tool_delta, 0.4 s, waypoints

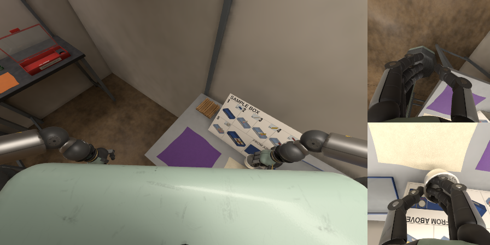R 408 698 126, -1 100 0, -88 -1 47, 1, tips 0 -17 145, 23 11 147, 0 2 144, -23 11 148. L -392 679 128, -1 100 1, 34 0 94, 22, tips 0 21 145, 23 -20 147, 0 -19 146, -23 -19 147. Base. Camera 824, 0 88 47, 100 0 0

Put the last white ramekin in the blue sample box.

R513398501500500501499t500512496i500490496m500500500r500488495 L500500500500500500500t500500500i500500500m500500499r500500500 B500500500
